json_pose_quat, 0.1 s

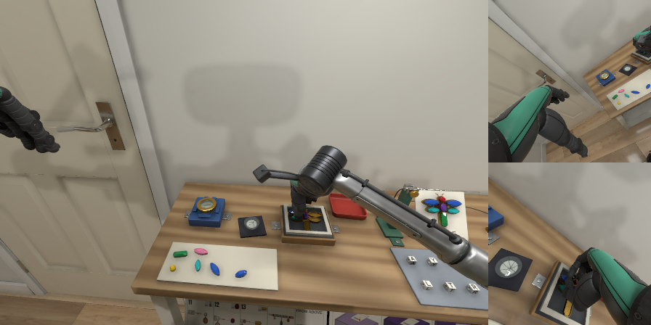R 603 -88 34, 0 -1 -100, 100 -3 0, 0, tips 18 38 107, 19 51 108, 7 44 74, -10 41 66, -21 39 60. L 380 300 297, 0 0 -100, -100 0 0, 96, tips 15 12 123, 21 -106 124, 4 -106 125, -13 -107 122, -28 -104 102. Base. Camera 182 7 434, 85 7 -52, 7 -100 -1
{"right": {"position": [0.603, -0.088, 0.034], "rotation": [0.003, 0.718, 0.697, -0.003], "gripper": 0.000, "thumb": [0.018, 0.038, 0.107], "index": [0.019, 0.051, 0.108], "middle": [0.007, 0.044, 0.074], "ring": [-0.010, 0.041, 0.066], "little": [-0.021, 0.039, 0.060]}, "left": {"position": [0.380, 0.300, 0.297], "rotation": [0.001, 0.707, -0.707, 0.000], "gripper": 0.096, "thumb": [0.015, 0.012, 0.123], "index": [0.021, -0.106, 0.124], "middle": [0.004, -0.106, 0.125], "ring": [-0.013, -0.107, 0.122], "little": [-0.028, -0.104, 0.102]}, "base": [0.000, 0.000, 0.000]}

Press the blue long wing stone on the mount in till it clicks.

{"right": {"position": [0.603, -0.088, 0.024], "thumb": [0.018, 0.043, 0.107], "middle": [0.007, 0.044, 0.075]}}
